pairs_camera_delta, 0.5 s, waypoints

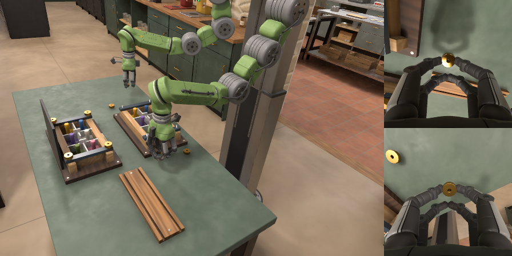R -327 -230 1426, -9 83 55, -7 -56 83, 19, tips 19 -15 147, 18 21 147, -18 7 143, -18 -7 143. L -112 96 969, -9 83 55, 76 41 -50, 19, tips 19 18 146, 18 -17 146, -18 -6 142, -18 5 142. Base. Camera 697, 9 -83 -55

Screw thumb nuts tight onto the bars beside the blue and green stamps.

R: position x=+1 y=-2 z=+2 rotation rx=-0.2 ry=+0.1 rz=+0.0 grip=-15 thumb thumb_x=+0 thumb_y=+8 thumb_z=-3 index index_x=-3 index_y=-13 index_z=-4 middle middle_x=+0 middle_y=-1 middle_z=+0 ring ring_x=+0 ring_y=+2 ring_z=-1 | L: position x=+1 y=-3 z=+2 rotation rx=-0.2 ry=+0.3 rz=+0.5 grip=-15 thumb thumb_x=+0 thumb_y=-20 thumb_z=-9 index index_x=+0 index_y=+27 index_z=-12 middle middle_x=+0 middle_y=+14 middle_z=-8 ring ring_x=+0 ring_y=-13 ring_z=-7 | base forward=+0 left=+0 turn_left=+0.0
